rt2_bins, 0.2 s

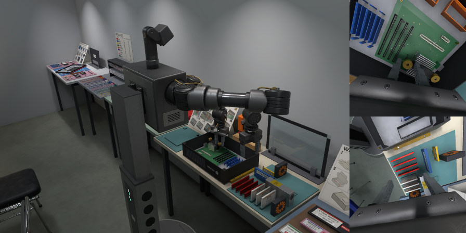R 372 -366 232, 0 0 -100, 99 -11 0, 80. L 473 -7 85, 0 0 -100, -34 94 0, 33. Base. Camera -601 -1277 1054, 46 78 -42, 84 -53 -7

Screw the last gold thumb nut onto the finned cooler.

0 128 128 128 128 128 128 70 128 128 128 127 128 218 178 128 128 128
